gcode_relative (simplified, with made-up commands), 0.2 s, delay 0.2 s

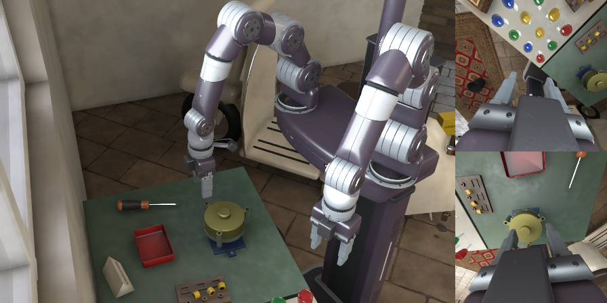R 410 -165 211, 0 1 -100, -22 -98 -1, 60. L 348 276 320, 2 0 -100, 24 -97 0, 60. Base. Camera 979 790 1246, -44 -64 -63, -83 56 0

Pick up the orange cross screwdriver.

T1 G91 G1 X18.9 Y-42.3 Z-10.5 A0.1 B-0.2 C-3.9 S60.0
T2 G91 G1 X0.4 Y-0.1 Z0.4
